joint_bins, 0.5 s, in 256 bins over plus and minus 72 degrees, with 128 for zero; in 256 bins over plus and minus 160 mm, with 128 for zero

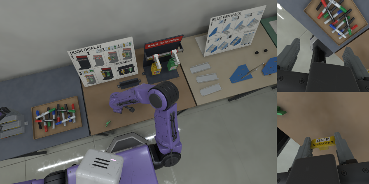R joints 139 7 34 122 -40 -41 18, 382 -78 913, 1 0 -100, 88 -48 1, 49. L joints 171 78 36 103 -12 -146 115, 402 440 1180, 0 0 -100, 57 -82 0, 94. Torso joints 766. Base. Camera 154 -134 1919, 29 -8 -95, -27 -96 0

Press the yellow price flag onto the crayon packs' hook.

141 180 124 130 125 83 47 107 128 129 128 128 128 128 128 255 129 128 128 128
